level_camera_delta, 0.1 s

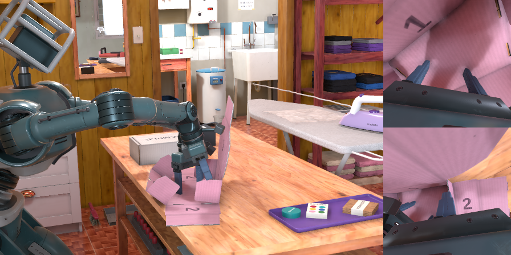R 37 484 1626, 32 94 13, 5 12 -99, 0. L -21 562 1756, 1 100 -1, -72 0 -70, 82. Base. Camera 577, -1 20 98, 100 3 0

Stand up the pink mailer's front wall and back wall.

R501512498499500502501 L500517502501498501501 B500500500
